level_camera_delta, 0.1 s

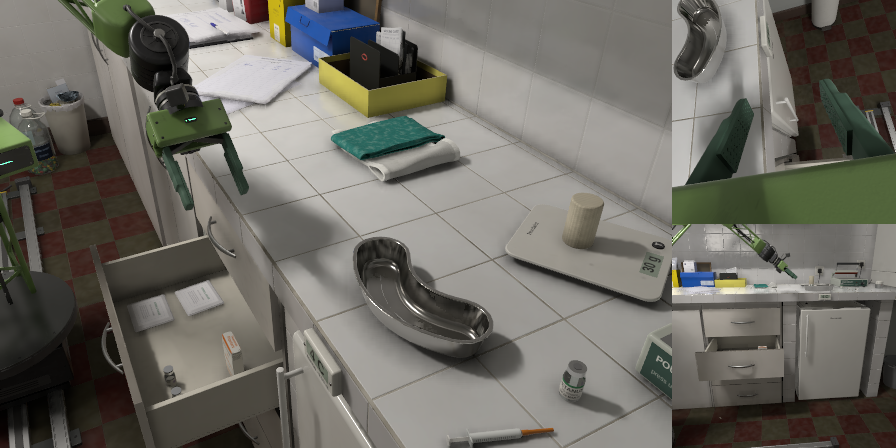R -174 441 739, 39 63 -67, -86 0 -51, 72. Base. Camera 1059, 0 55 83, 100 1 0

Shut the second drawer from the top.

R497504501502500501500 B500500500
